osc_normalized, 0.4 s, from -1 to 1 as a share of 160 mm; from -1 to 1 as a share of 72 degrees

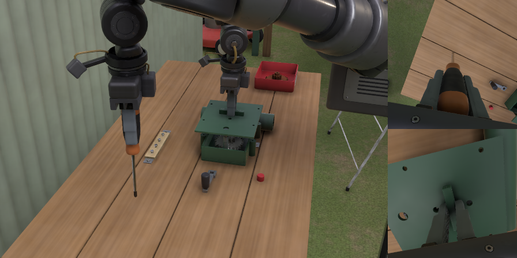R 394 -98 108, 0 0 -100, 8 -100 0, 12. L 451 391 293, 0 0 -100, 30 -95 0, 29. Base. Camera 98 1060 721, 29 -82 -49, -94 -33 -1

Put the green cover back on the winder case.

[-0.001, 0.003, -0.109, 0.000, 0.000, 0.000, 0.99, 0.000, 0.000, 0.000, 0.000, 0.000, 0.000, 0.99, 0.000, 0.000, 0.000]
